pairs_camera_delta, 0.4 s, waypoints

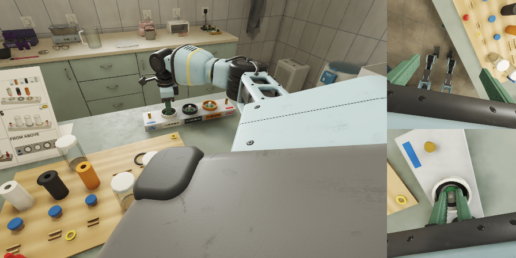R -103 -76 792, 1 77 64, -20 -62 76, 16. L -299 103 164, 0 77 64, 34 -60 72, 110. Base. Head -70 40. Camera 502, 0 -77 -64

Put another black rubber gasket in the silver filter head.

R: position x=-5 y=-20 z=-35 | base forward=+0 left=+0 turn_left=+0.0 | head pan=+0.1 tilt=+0.0
